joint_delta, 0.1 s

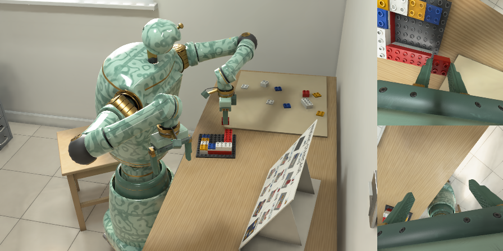R joints 152 79 -108 112 -130 148 -171, 404 -411 234, 0 0 -100, -55 -83 -1, 110. L joints 113 34 -93 129 -116 105 -99, 388 106 82, 0 1 -100, -35 94 1, 31. Torso joints 205. Base. Camera 971 -1417 1144, -37 74 -56, 91 42 -5

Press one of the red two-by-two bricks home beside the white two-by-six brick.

R500500501500501500501500 L489433505477493491529489 B500500500
